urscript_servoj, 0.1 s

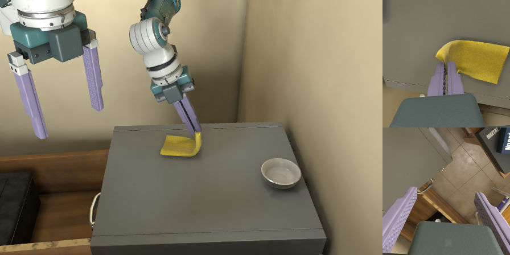R joints 80 20 -75 93 81 -102 71, 346 -61 263, 0 0 -100, 0 -100 0, 80. L joints 26 43 -61 109 21 -89 11, 313 233 67, 27 26 -93, -67 -65 -37, 3. Torso joints 604. Camera 779 -277 570, -55 59 -59, 73 68 0
servoj([1.3931, 0.3519, -1.3069, 1.6269, 1.4118, -1.7796, 1.2353]) # right
rq_move(0) # right
servoj([0.4527, 0.7431, -1.0619, 1.8948, 0.3726, -1.5544, 0.1969]) # left
rq_move(246) # left
set_torso([0.604])

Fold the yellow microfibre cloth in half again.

servoj([1.3920, 0.3541, -1.3069, 1.6308, 1.4123, -1.7800, 1.2373]) # right
servoj([0.4015, 0.7322, -1.1284, 1.9572, 0.2212, -1.5829, 0.2607]) # left
rq_move(255) # left
